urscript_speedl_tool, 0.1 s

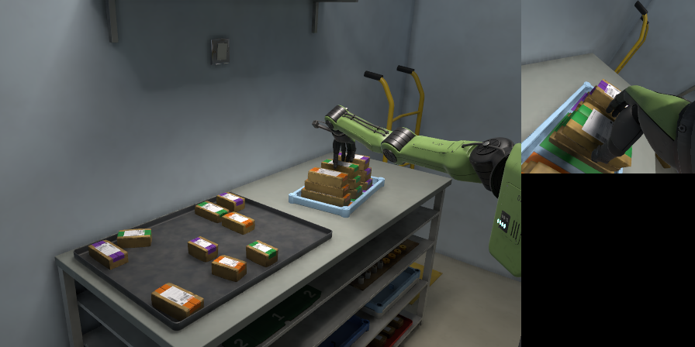R 313 548 1660, 0 100 2, 53 -2 85, 73, tips 16 0 125, 21 88 126, 4 88 126, -12 88 122. Base. Camera 1438, 1 34 94, 100 -2 0

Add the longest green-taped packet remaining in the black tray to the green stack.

speedl(in_tool([-0.007, -0.046, -0.094, -0.01, 0.11, 0.33]), a=5)
rq_move(50)
set_thumb([0.000, 0.015, 0.000])
set_index([0.000, 0.000, 0.000])
set_middle([0.000, 0.000, 0.000])
set_ring([0.000, 0.000, 0.000])
set_base([0.000, 0.000, 0.00])
